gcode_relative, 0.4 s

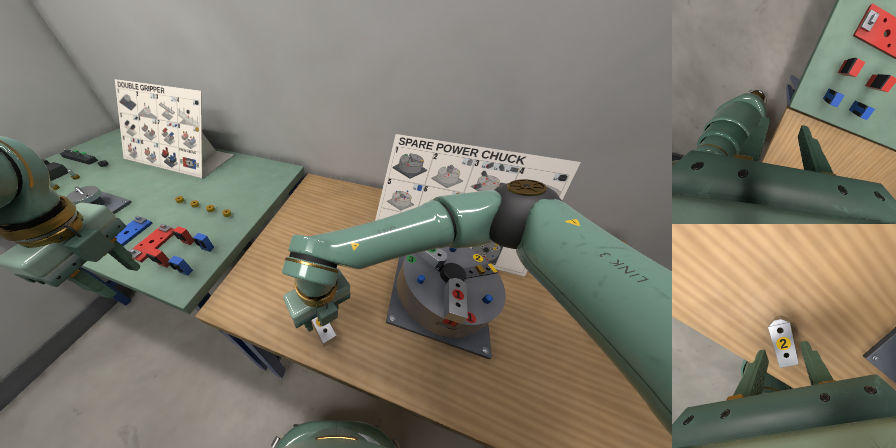R 336 35 59, -1 0 -100, 52 -86 0, 46. L 348 376 196, -1 0 -100, 99 -17 -1, 42. Base. Camera 153 1 536, 69 1 -72, 1 -100 0

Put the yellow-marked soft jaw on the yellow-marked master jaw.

T1 G91 G1 X0.4 Y0.0 Z-1.5 A-0.1 B0.2 C-0.5 S45.8
